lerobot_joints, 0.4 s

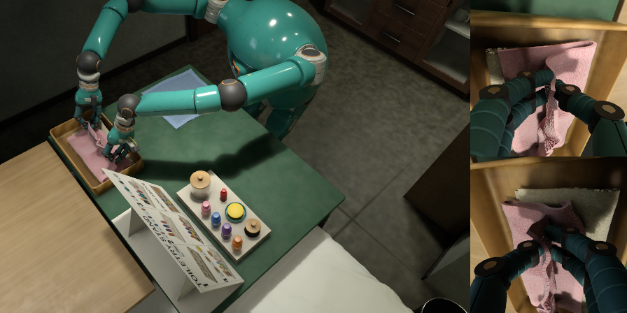R joints 125 60 -101 71 -78 54 39, 722 -215 66, 38 12 -92, -93 7 -37, 0, tips 0 -7 146, 12 3 147, -12 4 147. L joints 128 25 -99 45 -78 60 48, 730 -31 66, 37 -14 -92, 93 3 37, 0, tips 0 8 145, 12 -3 146, -12 -3 147. Torso joints 355. Base. Camera 942 719 1057, -43 -40 -81, -73 68 5
{"right_j1.pos": 124.5, "right_j2.pos": 60.0, "right_j3.pos": -101.5, "right_j4.pos": 70.7, "right_j5.pos": -77.8, "right_j6.pos": 54.1, "right_j7.pos": 38.8, "right_grip.pos": 0, "right_thumb_x.pos": 0.0, "right_thumb_y.pos": -7.5, "right_thumb_z.pos": 146.2, "right_index_x.pos": 11.5, "right_index_y.pos": 3.4, "right_index_z.pos": 147.2, "right_middle_x.pos": -11.5, "right_middle_y.pos": 4.0, "right_middle_z.pos": 147.5, "left_j1.pos": 127.6, "left_j2.pos": 24.7, "left_j3.pos": -98.9, "left_j4.pos": 44.9, "left_j5.pos": -78.1, "left_j6.pos": 59.5, "left_j7.pos": 48.2, "left_grip.pos": 0, "left_thumb_x.pos": 0.0, "left_thumb_y.pos": 7.6, "left_thumb_z.pos": 145.3, "left_index_x.pos": 11.5, "left_index_y.pos": -2.7, "left_index_z.pos": 145.8, "left_middle_x.pos": -11.5, "left_middle_y.pos": -2.9, "left_middle_z.pos": 147.1, "t1.pos": 354.8, "forward.pos": 0.0, "left.pos": 0.0, "turn_left.pos": 0.0}

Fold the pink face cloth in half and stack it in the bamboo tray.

{"right_j1.pos": 123.8, "right_j2.pos": 59.4, "right_j3.pos": -100.9, "right_j4.pos": 69.1, "right_j5.pos": -76.0, "right_j6.pos": 55.6, "right_j7.pos": 37.0, "right_grip.pos": 0, "right_thumb_x.pos": 0.0, "right_thumb_y.pos": 16.1, "right_thumb_z.pos": 133.5, "right_index_x.pos": 11.5, "right_index_y.pos": -14.7, "right_index_z.pos": 137.7, "right_middle_x.pos": -11.5, "right_middle_y.pos": -14.6, "right_middle_z.pos": 137.7, "left_j1.pos": 127.1, "left_j2.pos": 24.0, "left_j3.pos": -98.4, "left_j4.pos": 43.4, "left_j5.pos": -77.0, "left_j6.pos": 60.9, "left_j7.pos": 47.0, "left_grip.pos": 0, "left_thumb_x.pos": 0.0, "left_thumb_y.pos": -13.9, "left_thumb_z.pos": 132.9, "left_index_x.pos": 11.5, "left_index_y.pos": 13.0, "left_index_z.pos": 137.7, "left_middle_x.pos": -11.5, "left_middle_y.pos": 15.3, "left_middle_z.pos": 137.3, "t1.pos": 354.8, "forward.pos": 0.0, "left.pos": 0.0, "turn_left.pos": 0.0}
